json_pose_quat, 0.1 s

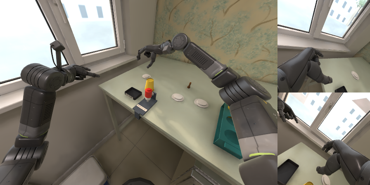R 636 -120 1214, 29 37 -88, 59 66 47, 62, tips 15 8 124, 24 85 125, 6 85 125, -10 40 66, -21 39 60. L 566 169 1199, 55 -66 -50, -77 -64 0, 56, tips 15 2 124, 15 -95 126, 6 -43 75, -10 -40 66, -21 -39 59. Base. Head -8 38. Camera 89 -12 1429, 77 -11 -63, -14 -99 0
{"right": {"position": [0.636, -0.120, 1.214], "rotation": [0.073, 0.344, 0.907, 0.231], "gripper": 0.062, "thumb": [0.015, 0.008, 0.124], "index": [0.024, 0.085, 0.125], "middle": [0.006, 0.085, 0.125], "ring": [-0.010, 0.040, 0.066], "little": [-0.021, 0.039, 0.060]}, "left": {"position": [0.566, 0.169, 1.199], "rotation": [0.212, 0.785, -0.367, 0.452], "gripper": 0.056, "thumb": [0.015, 0.002, 0.124], "index": [0.015, -0.095, 0.126], "middle": [0.006, -0.043, 0.075], "ring": [-0.010, -0.040, 0.066], "little": [-0.021, -0.039, 0.059]}, "base": [0.000, 0.000, 0.000], "head": [-0.140, 0.665]}

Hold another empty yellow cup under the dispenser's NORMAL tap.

{"right": {"position": [0.635, -0.130, 1.198], "rotation": [0.060, 0.415, 0.887, 0.193], "index": [0.024, 0.086, 0.125]}, "left": {"position": [0.565, 0.169, 1.199], "rotation": [0.211, 0.784, -0.367, 0.453], "gripper": 0.057, "index": [0.015, -0.096, 0.125], "little": [-0.022, -0.039, 0.059]}, "head": [-0.139, 0.665]}
